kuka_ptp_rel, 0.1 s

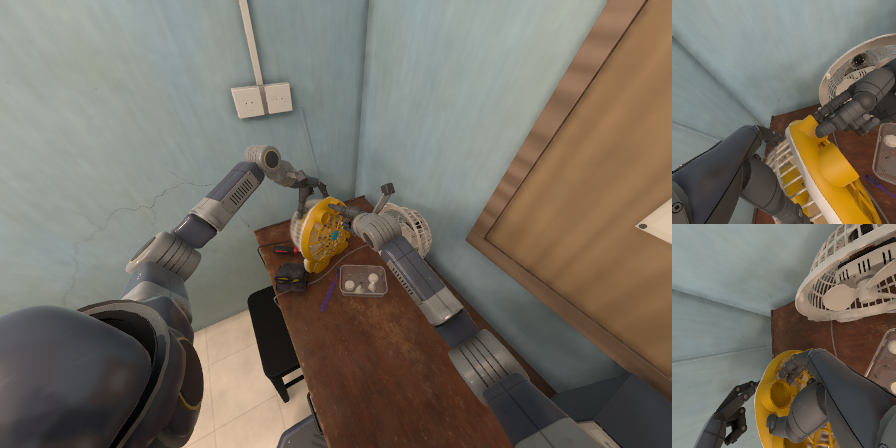R joints -9 49 -44 70 18 -50 141, 623 184 235, 37 92 -14, 62 -35 -70, 53, tips 14 13 124, 23 81 125, 6 81 125, -10 40 66, -22 39 60. L joints 47 70 -62 67 73 -70 -9, 630 272 219, -4 -13 -99, -93 37 -1, 96, tips 15 14 122, 24 -107 124, 6 -108 125, -10 -40 66, -21 -39 60. Torso joints 574. Camera 110 27 689, 68 22 -70, 31 -95 0

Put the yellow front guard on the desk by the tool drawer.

R: PTP_REL {A1 0.00, A2 0.01, A3 -0.01, A4 0.06, A5 -0.02, A6 -0.05, A7 0.03}
R: GRIP(51.7)
R: SET_thumb({thumb_x 0.5, thumb_y 2.6, thumb_z 0.0})
R: SET_index({index_x 0.0, index_y -2.1, index_z 0.0})
R: SET_middle({middle_x 0.0, middle_y -2.1, middle_z 0.0})
L: PTP_REL {A1 -0.04, A2 0.01, A3 0.01, A4 0.02, A5 -0.02, A6 0.00, A7 0.05}
L: GRIP(91.8)
